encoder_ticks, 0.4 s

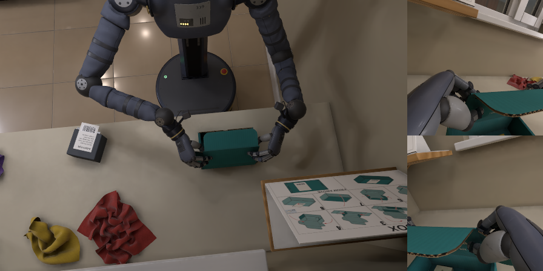R joints 58 36 -73 104 21 -37 105, 605 9 163, 19 76 -62, 98 -11 17, 0, tips 15 41 123, 21 52 126, 5 55 124, -12 58 121, -27 66 109. L joints 21 25 -3 99 69 -58 20, 601 170 170, 12 -82 -56, -98 0 -21, 2, tips 16 -39 123, 24 -55 125, 4 -57 122, -13 -58 120, -28 -56 109. Torso joints 708. Base. Camera 801 -30 1279, -24 2 -97, 10 100 0
2708,2462,1219,3230,2286,1629,3241,0,15,41,123,21,52,126,5,55,124,-12,58,121,-27,66,109,2289,2338,2012,3175,2838,1387,2273,2,16,-39,123,24,-55,125,4,-57,122,-13,-58,120,-28,-56,109,708,0,0,2048

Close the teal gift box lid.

2720,2467,1210,3217,2313,1655,3224,1,19,70,108,19,31,116,4,48,121,-12,56,120,-27,67,109,2286,2342,2003,3185,2822,1400,2300,0,16,-57,116,20,-38,118,4,-53,122,-12,-58,120,-28,-55,109,708,0,0,2048
